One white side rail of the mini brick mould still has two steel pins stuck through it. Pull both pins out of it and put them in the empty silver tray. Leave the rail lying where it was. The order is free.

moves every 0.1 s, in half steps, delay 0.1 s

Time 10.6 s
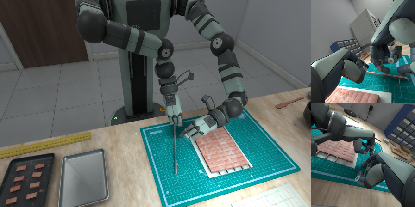C541 R525629368534594497492500400005t515526590i515552592m505536562r492534555e454552392 L522626350427567486543561566000t518462568i514460605m505463563r491466556e567581430

R496496502 L496494509
L496494506500500500500
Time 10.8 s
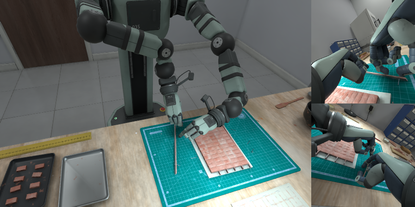C541 R525629368534594497492500400005t515526590i515552592m505536562r492534555e454552392 L522626351427567486543561566000t518462568i514460605m505463563r491466556e567581429

R497498504
hold
hold
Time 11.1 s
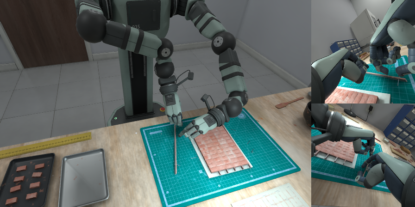C541 R525628368535594497492500400005t515526590i515552592m505536562r492534555e454551392 L522625351427567486543561566000t518462568i514460605m505463563r491466556e567579429

L486514503
L476528501
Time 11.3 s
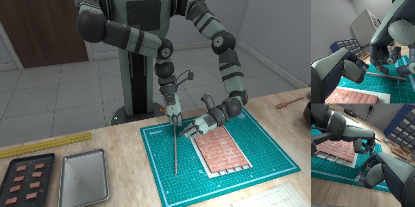C541 R525629368535594497492500400005t515526590i515552592m505536562r492534555e454551392 L522626351427567486543561566000t518462568i514460605m505463563r491466556e567580429

L480528501
R497500499 L492516502
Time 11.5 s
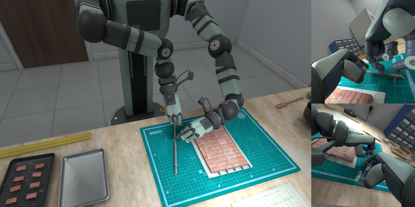C541 R525629368534594497492500400005t515526590i515552592m505536562r492534555e454552392 L519629350427567486543561566000t518462568i514460605m505463563r491466556e565584430

R490512498 L497510504
R482524496 L498506505
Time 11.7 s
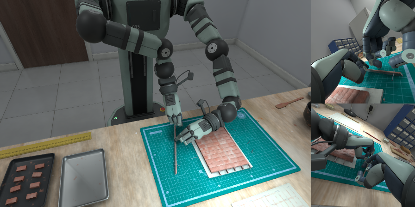C541 R525629368535594497492500400005t515526590i515552592m505536562r492534555e454552392 L519631350427567486543561566000t518462568i514460605m505463563r491466556e563587430

R485524496 L496506504
R493520499 L495502503
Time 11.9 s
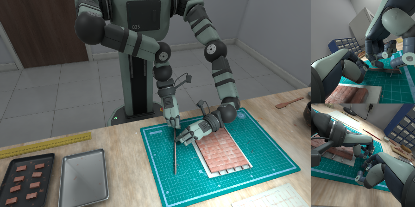C541 R523632368534594497492500400005t515526590i515552592m505536562r492534555e453553392 L519632350427567486543561566000t518462568i514459605m505463563r491466556e562589431

R498514501 L496504504
R499510503 L496506506
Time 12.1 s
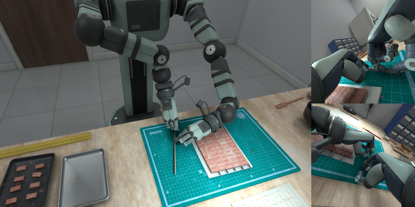C541 R522634368535594497492500400005t515526590i515552592m505536562r492534555e452554392 L519632350427567486543561566000t518462568i514459605m505463563r491466556e561590431

hold
L496506504
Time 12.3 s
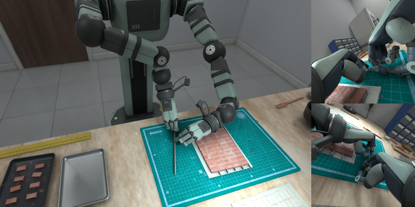C541 R522635368534594497492500400005t515526590i515552592m505536562r492534555e452555392 L519632350427566486543562566000t518462568i514458605m505463563r491466556e561590431

R499500498 Li500502499
hold
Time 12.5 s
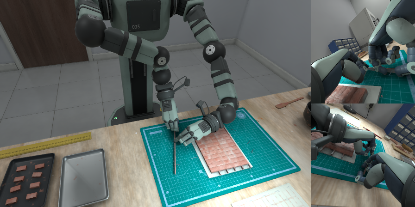C541 R522635368535594497492500400005t515526590i515552592m505536562r492534555e452555392 L519632350426566486543562566000t518462568i514458605m505463563r491466556e561590431

Rt500503500i500498500 Li501503499
Rt500506500i500495500
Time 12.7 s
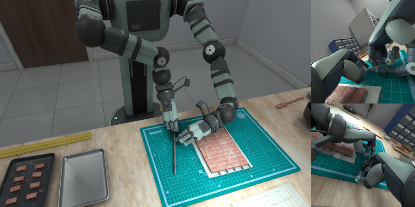C541 R522635367534594497492500400005t515526590i515552592m505536562r492534555e452555392 L519632350426566486543562566000t518462568i514458605m505463563r491466556e561590431

hold
Ri501495500
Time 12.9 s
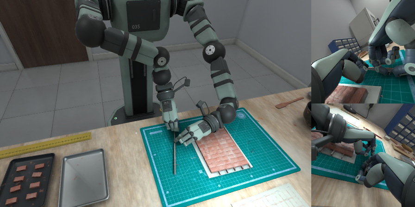C541 R522635367534594497492500400000t515530590i515549592m505536562r492534555e452555392 L519632350427566486543562566000t518462568i515457605m505463563r491466556e561590431

Rt500502500i501495500 Li500504499
Rt500502500i501495499
